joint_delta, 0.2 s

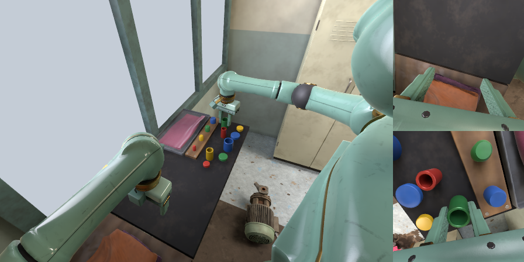R joints 77 39 -62 69 105 -113 -39, 609 -322 818, 0 0 -100, 98 18 0, 33. L joints 92 45 -81 123 116 -119 47, 458 182 907, 16 5 -99, -92 -35 -17, 80. Torso joints 245. Base. Camera 168 254 1377, 57 -50 -65, -69 -73 -4

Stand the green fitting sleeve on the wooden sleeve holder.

R521500496508525472529495 L500501500500500500500500 B500500500
